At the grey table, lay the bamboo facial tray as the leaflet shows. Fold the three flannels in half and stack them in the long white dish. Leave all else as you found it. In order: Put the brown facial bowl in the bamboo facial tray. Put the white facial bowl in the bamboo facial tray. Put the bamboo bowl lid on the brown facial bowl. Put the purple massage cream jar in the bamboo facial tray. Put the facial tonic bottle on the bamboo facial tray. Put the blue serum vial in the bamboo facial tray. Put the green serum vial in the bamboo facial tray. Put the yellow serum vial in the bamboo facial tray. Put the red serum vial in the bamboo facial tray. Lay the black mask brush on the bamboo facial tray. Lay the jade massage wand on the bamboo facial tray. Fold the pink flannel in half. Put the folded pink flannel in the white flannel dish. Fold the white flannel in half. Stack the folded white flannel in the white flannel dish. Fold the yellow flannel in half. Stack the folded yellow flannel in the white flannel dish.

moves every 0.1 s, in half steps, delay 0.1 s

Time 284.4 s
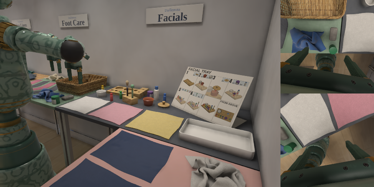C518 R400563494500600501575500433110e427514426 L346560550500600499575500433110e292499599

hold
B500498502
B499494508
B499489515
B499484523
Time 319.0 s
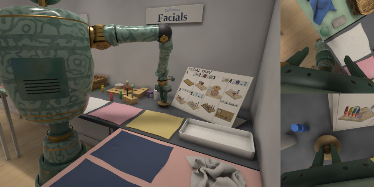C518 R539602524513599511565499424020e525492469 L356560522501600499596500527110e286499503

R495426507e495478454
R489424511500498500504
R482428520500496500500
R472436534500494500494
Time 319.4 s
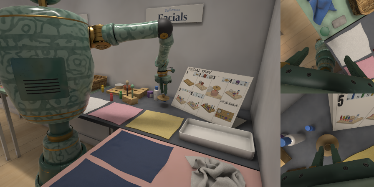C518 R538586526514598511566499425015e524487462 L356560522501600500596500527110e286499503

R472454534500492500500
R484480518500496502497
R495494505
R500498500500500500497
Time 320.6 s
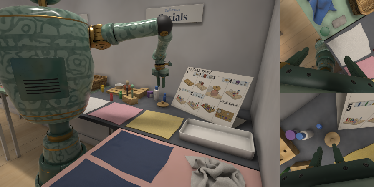C518 R535582530511599510570499429042e524487464 L356560522501600500596500527110e286499503

R512552484495490507500
R509556487495492505500
R507556491496494502500
R505550493e503522526
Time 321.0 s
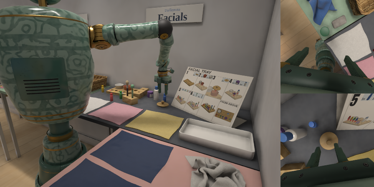C518 R537593527506600507574500433042e525490468 L356560522501600500596500527110e286499503

R503542496e502522520
R502528496
R500516498
hold
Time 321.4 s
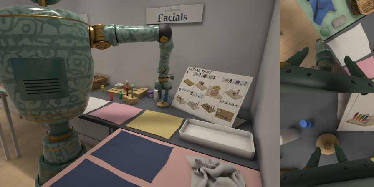C518 R538603526506600507575500434042e526494474 L356560522501600500596500527110e286499503

hold
R500500500
R500504500
R498510500
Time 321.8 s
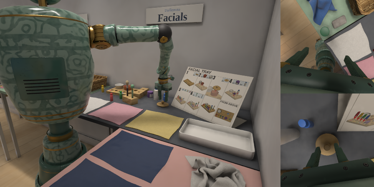C518 R538604526506600507575500434042e526495474 L356560522501600500596500527110e286499503

R500520498
R500528498
R500522500
R500512500500502500500
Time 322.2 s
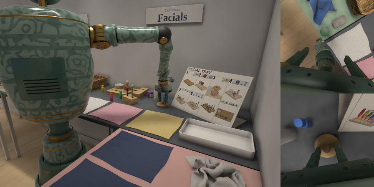C518 R538609526506600507575500434042e526497478 L356560522501600500596500527110e286499503

hold
hold
R500500498
R500500500500500500497
R500500500
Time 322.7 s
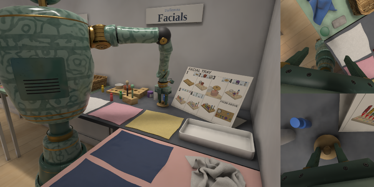C518 R538610526506600506575500433042e526497479 L356560522501600500596500527110e286499503

hold
R500500498500500500497
hold
R500500500500500500497
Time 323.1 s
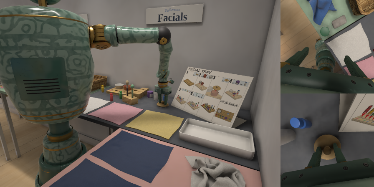C518 R538610526506600506575500433036e526497479 L356560522501600500596500527110e286499503

R500500500
R500500500500500500497
hold
R500500500500500500497
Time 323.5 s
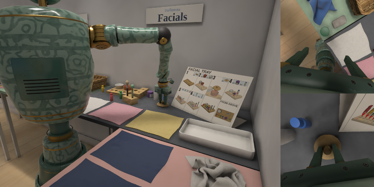C518 R538610526506600506575500433030e526497479 L356560522501600500596500527110e286499503

hold
R500500498500500500497
hold
R502500500500500500497
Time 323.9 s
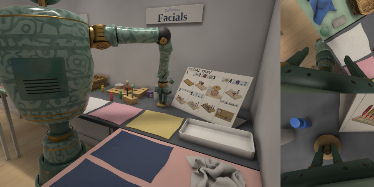C518 R537610526506600506575500433024e526497479 L356560522501600500596500527110e286499503

hold
R500500500500500500497
hold
R500500500500500500497
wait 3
R500496500
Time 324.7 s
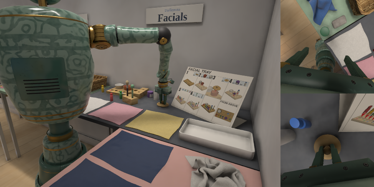C518 R538610526505600506575500433021e526497479 L356560522501600500596500527110e286499503

R500494500
R500490498
R500488498
R500490500
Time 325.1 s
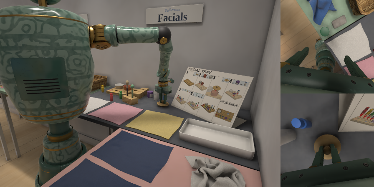C518 R538608526505600506575500433021e526496477 L356560522501600500596500527110e286499503

R500490500
hold
hold
hold
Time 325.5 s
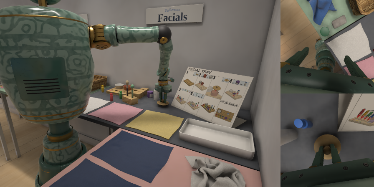C518 R538607526505600506575500433021e526496477 L356560522501600500596500527110e286499503

R498494500
R498488500
R500480498
R500472498
R500464500
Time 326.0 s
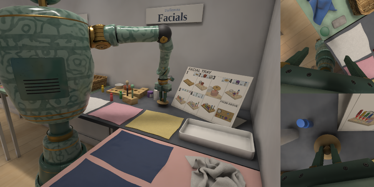C518 R538603526506600506575500433021e526494474 L356560522501600500596500527110e286499503

R498456502e498488470
R496450502e498488466
R495446505
R491444509500498500500
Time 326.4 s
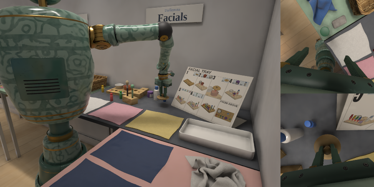C518 R537593527506600506575500433021e525490467 L356559522501600500596500527110e286499503

R486448516
R481454522500496500500
R475458529500494500500
R472466534500494500500
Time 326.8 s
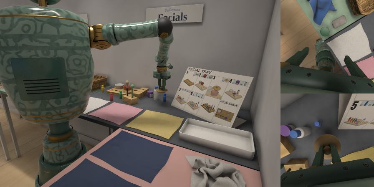C518 R534582531506600507576500435021e525487466 L356560522501600499596500527110e286499503

R468474536500492500500e502506516
R465480540500492500500e503512522
R465484542500494502500
R465488542500494502500
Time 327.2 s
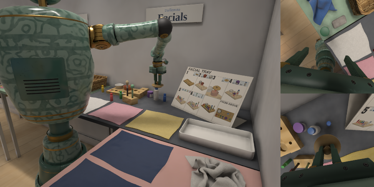C518 R526576539505600507580500440021e525489471 L356560522501600500596500527110e286499503

R463490543500492500500
R461492543500492500500
R463494543500494500500
R463498543500494500500
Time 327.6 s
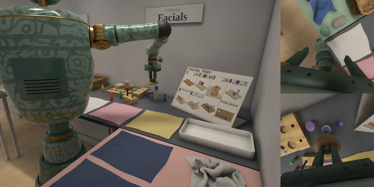C518 R518574549504600507583500444021e525491479 L356560522501600500596500527110e286499503

R463498543500492500500
R463498545502492500500
R463500543502494500500
R463500543500494500500
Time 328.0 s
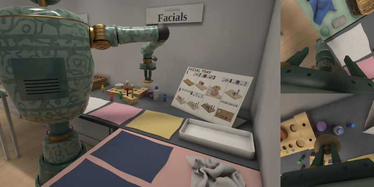C518 R509574558504600508586501448021e524495488 L356560522501600500596500527110e286499503

R463500543500494500500
R463502543500494500500
R463502543502494500500
R465504540502494500500
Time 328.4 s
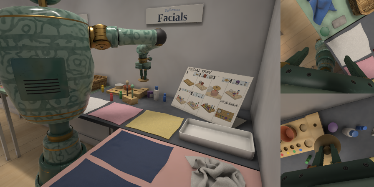C518 R501575568504600507588500452021e521500498 L356560522501600500596500527110e286499503

R463504543500494500500
R463504543500494498500
R463504543500494498500
R463504543502494500500e475514545
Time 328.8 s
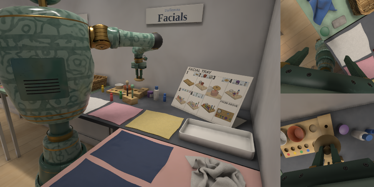C518 R493576577504600507590500456021e517506508 L356560522501600500596500527110e286499503

R461506543502494502500
R463506543502492500500
R465508540500492500500
R465508542500494500500
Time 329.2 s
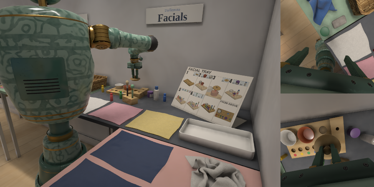C518 R485577586503600508592500461021e512508515 L356560522500600500596500527110e286499503

R465510542502494500500
R465512540502492500500
R465514540502492500500
R465520540502492500500
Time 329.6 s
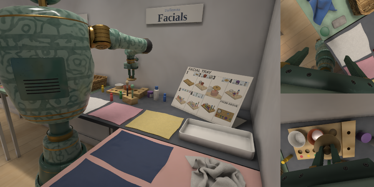C518 R476580596503600508594500466021e502513527 L356560522500600500596500527110e286499503

R468524536500492500500
R475532527
R484536518
R493534509
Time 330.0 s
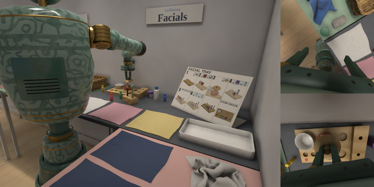C518 R470586603502600508596500470021e495517532 L356560522501600500596500527110e286499503

R498528504
R500518500
R500510498
hold
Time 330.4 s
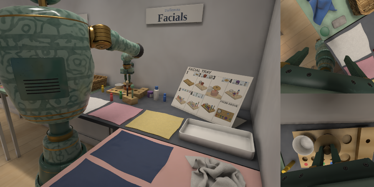C518 R469592605502600508595500470021e492520533 L356560522501600500596500527110e286499503

hold
hold
R502500500
R502504500
R500508500
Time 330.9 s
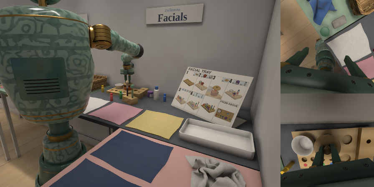C518 R469593605502600508595500470021e492520533 L356560522501600500596500527110e286499503

R500508500
R500506500
R500506500
R500506498
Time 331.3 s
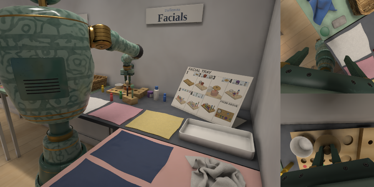C518 R469595605502600508595500470021e491521533 L356560522501600500596500527110e286499503

R502504498
R502504498
R500506500
R498506500
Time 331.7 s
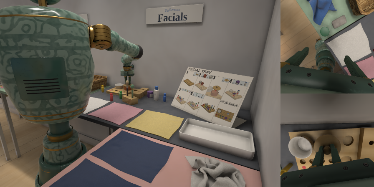C518 R469597605502600508595500470021e491522533 L356560522501600500596500527110e286499503

hold
R500502498
hold
R500502500
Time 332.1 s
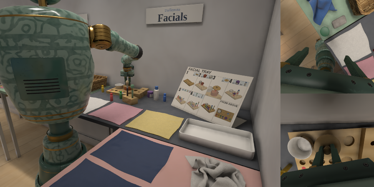C518 R469597605502600508595500470021e490522533 L356560522501600500596500527110e286499503

hold
R500498500
hold
hold
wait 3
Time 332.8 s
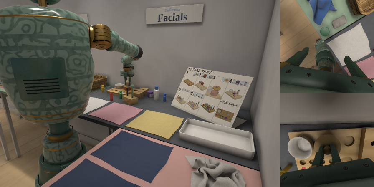C518 R469597605502600508595500470021e490522534 L356560522501600500596500527110e286499503

R500500498500500500519
hold
hold
hold
hold
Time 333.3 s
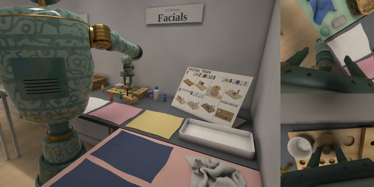C518 R469597605502600508595500470040e490522533 L356560522501600500596500527110e286499503

hold
R502492500
R502482500
R500466498
R503454496500498500500
R515444488502488500500
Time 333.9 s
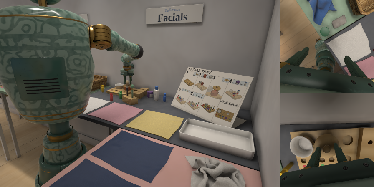C518 R469592604502600508596500470040e493519533 L356560522501600499596500527110e286499503

R526442481502478500500
R541454471502470500500
R550468466502468500507
R560482459502468500500
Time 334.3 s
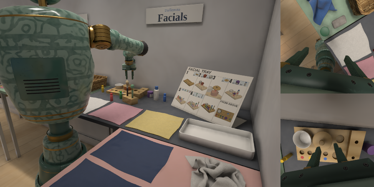C518 R477581600501599511599500488042e503514525 L356560522501600499596500527110e286499503

R565490454502470500507
R569496452502472500500
R571502451500474500504
R569506452500478500500
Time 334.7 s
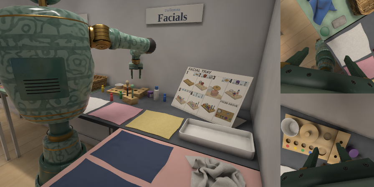C518 R491580590499599513599500511058e514509513 L356560522501600499596500527110e286499503

R567512454500480500500
R567518454500484500500
R565526454502488500500
R562536458502492500500
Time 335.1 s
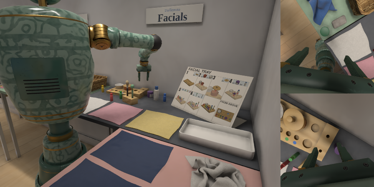C518 R507583580497599513597500525058e519505503 L356560522501600499596500527110e286499503

R554544463500498500503
R539546473
R520544485500500500500
R509532493
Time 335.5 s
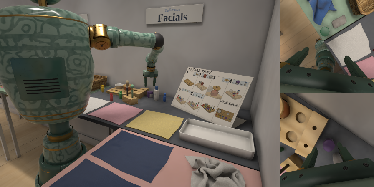C518 R517593573497599514596500527061e520505501 L356560522501600500596500527110e286499503

R504520498
hold
R500500498
hold
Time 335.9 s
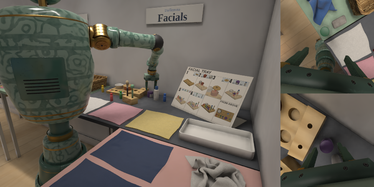C518 R518597573497599514596500527061e520506502 L356560522501600500596500527110e286499503

hold
R500502500
R498508500
R498514500
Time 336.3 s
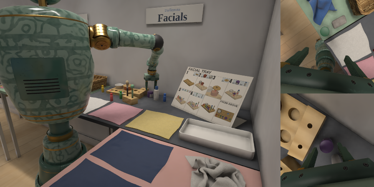C518 R518598573497599514596500527061e519506502 L356560522501600500596500527110e286499503

R498520498
R496530498
R498536498
R500530500
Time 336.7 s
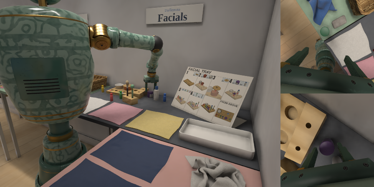C518 R517604573496599513596500527061e518510504 L356560522501600500596500527110e286499503

R500524500
R500516498
R498508498
R500502500
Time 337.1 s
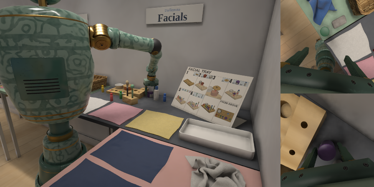C518 R517609572496599513596500527061e517512505 L356560522501600500596500527110e286499503

hold
hold
R500498500500500500496
hold
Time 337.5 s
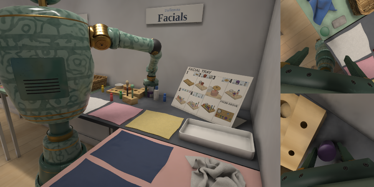C518 R517609573497599513596500527057e517512505 L356560522501600500596500527110e286499503

R500500500500500500496
hold
R500498498500500500496
R500498498
